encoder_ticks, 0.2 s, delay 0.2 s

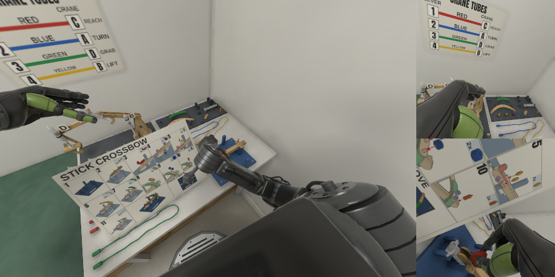R joints 18 21 -40 131 -18 -111 10, 404 -201 127, 8 -57 -82, 99 16 -1, 0, tips 16 36 124, 17 55 126, 6 45 63, -10 43 56, -22 42 51. L joints 55 41 -19 124 60 -87 86, 488 132 409, 19 -76 -62, -97 -25 1, 96, tips 15 12 123, 21 -106 124, 4 -106 125, -13 -107 122, -28 -104 102. Torso joints 457. Base. Head -24 49. Camera 94 -31 624, 60 -27 -75, -41 -91 0
2255,2291,1598,3538,1839,781,2158,0,16,36,124,17,55,126,6,45,63,-10,43,56,-22,42,51,2676,2511,1826,3454,2736,1060,3023,96,15,12,123,21,-106,124,4,-106,125,-13,-107,122,-28,-104,102,457,0,0,2048,1774,2602

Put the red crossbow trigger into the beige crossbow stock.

2238,2301,1590,3554,1817,802,2176,0,17,46,121,18,45,122,6,45,63,-10,42,56,-21,41,51,2676,2511,1827,3454,2736,1060,3023,96,15,12,123,21,-106,124,4,-106,125,-13,-107,122,-28,-104,102,457,0,0,2048,1774,2602
